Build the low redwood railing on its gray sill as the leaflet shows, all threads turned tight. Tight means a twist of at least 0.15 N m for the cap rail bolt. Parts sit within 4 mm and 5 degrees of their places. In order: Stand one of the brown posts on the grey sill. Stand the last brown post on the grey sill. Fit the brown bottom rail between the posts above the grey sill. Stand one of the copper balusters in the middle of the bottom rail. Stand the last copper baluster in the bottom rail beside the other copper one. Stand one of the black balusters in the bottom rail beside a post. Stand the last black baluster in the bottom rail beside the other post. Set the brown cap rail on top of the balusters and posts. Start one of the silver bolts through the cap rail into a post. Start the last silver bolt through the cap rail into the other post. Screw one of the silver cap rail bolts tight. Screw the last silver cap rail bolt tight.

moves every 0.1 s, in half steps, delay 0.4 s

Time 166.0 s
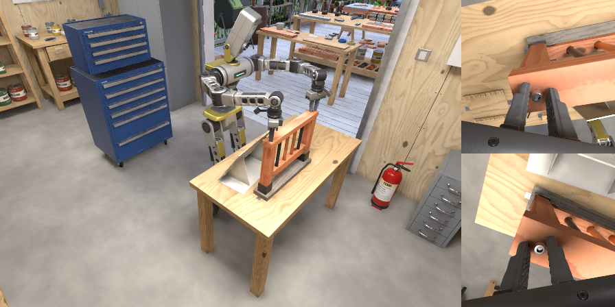C537 R554698540499600499511501599022e490655570 L626697617501600500409501458022e610655686

R500500500502390500500 L500500500498390500500
R500500500502390500500 L500500500498390500500
R500500500500390500500 L500500500500390500500
R500500500500390500500 L500500500500390500500
R500500500500390500500 L500500500498390500500
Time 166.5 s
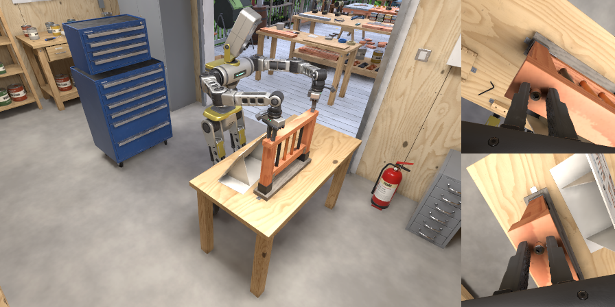C537 R554697540499600499426500568022e490655570 L626697617501600501479501402022e609655686

R500500500500390500500 L500500500498390500500
R500500500500390500500 L500502500500390500500
R500500500502390502500 L500502500500390500500
R500502500502390502500 L500500500500390498500
R502500500500390500500 L500500500498390498500
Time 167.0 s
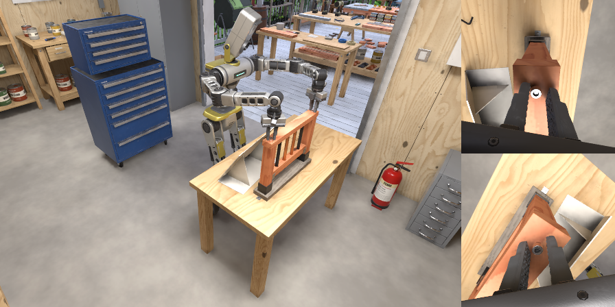C537 R554697540500600499404500471022e490655570 L626697617500600500574500432022e609655686

R500500500500390500500 L500500500498390500500
R498500500500390500500 L500500500498390500500
R500500500502390500500 L500500500500392500500
R500500500502390500500 L500500500500392500500
R500500500500390500500 L500500498500390500500
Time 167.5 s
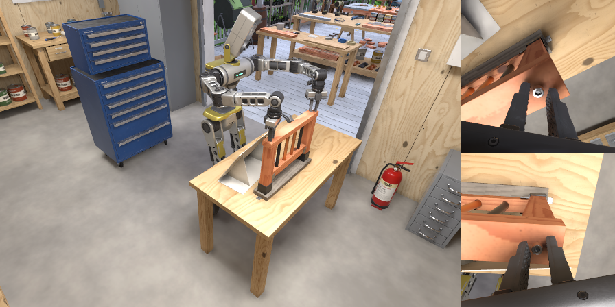C537 R554698540499600500476500403022e491656570 L626697617501600500596499529022e610655686

R500500500500390500500 L500500500500390500500
R500500500500390500500 L500500500498390500500
R500500500500390502500 L500500500498390498500
R500500500500390502500 L500500500500390500500
R500500500502388500500 L500500500500390500500
